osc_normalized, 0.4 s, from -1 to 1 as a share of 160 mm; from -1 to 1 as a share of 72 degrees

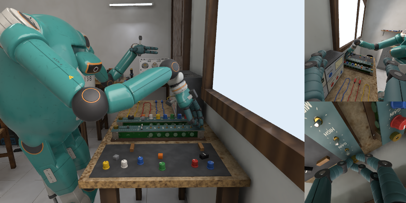R 593 -150 58, 49 2 -87, 40 88 25, 0, tips 0 -13 143, 12 9 144, -12 -5 142. L 368 294 339, 29 -96 -7, -96 -29 4, 126, tips 0 75 145, 12 -74 147, -12 -74 147. Base. Camera 425 -809 314, -1 97 -25, 100 1 -2

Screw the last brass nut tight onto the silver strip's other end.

[0.012, 0.014, -0.006, 0.004, 0.002, 0.585, 0.94, 0.000, -0.015, 0.002, 0.000, 0.017, 0.000, 0.000, 0.008, 0.001, 0.000, 0.000, 0.000, 0.000, 0.000, 0.000, -1.00, 0.000, 0.000, 0.000, 0.000, 0.000, 0.000, 0.000, 0.000, 0.000, 0.000, 0.000, 0.000]
